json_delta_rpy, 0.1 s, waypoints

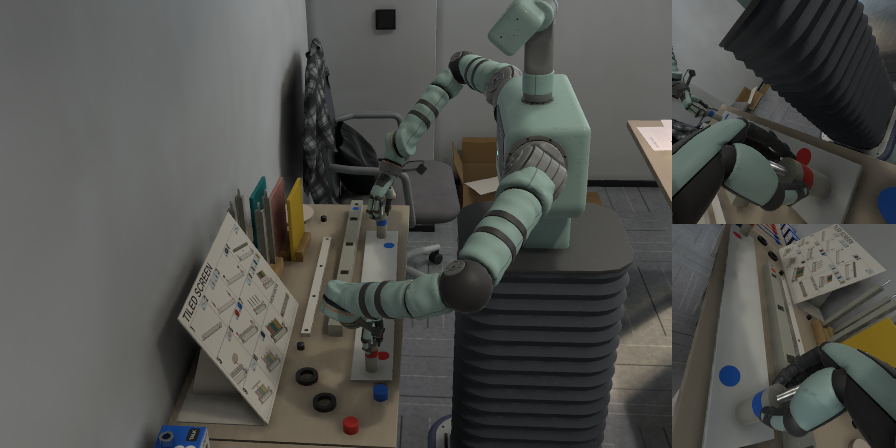R 363 -275 81, -1 0 -100, 63 77 -1, 22, tips 13 21 104, 18 55 106, 4 56 105. L 355 294 75, 0 -1 -100, 40 92 0, 21, tips 14 -22 105, 19 -55 106, 3 -56 105. Base. Camera 247 1645 1146, 11 -86 -49, -99 -10 -4

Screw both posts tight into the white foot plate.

{"right": {"position": {"x": -0.5, "y": -0.6, "z": -1.5}, "rotation": {"roll": -0.1, "pitch": -0.3, "yaw": -38.8}, "grip": 0.09, "thumb": {"thumb_x": 1.2, "thumb_y": 17.4, "thumb_z": -5.0}, "index": {"index_x": -1.2, "index_y": -14.4, "index_z": -4.5}, "middle": {"middle_x": -0.1, "middle_y": -6.3, "middle_z": -2.5}}, "left": {"position": {"x": 0.0, "y": -0.2, "z": 0.0}, "rotation": {"roll": 0.3, "pitch": -0.1, "yaw": -39.7}, "grip": 0.08, "thumb": {"thumb_x": 0.9, "thumb_y": -19.6, "thumb_z": -6.0}, "index": {"index_x": -2.3, "index_y": 14.2, "index_z": -4.7}, "middle": {"middle_x": 0.7, "middle_y": 6.7, "middle_z": -2.0}}, "base": {"forward": 0.1, "left": 0.1, "turn_left": 0.0}}
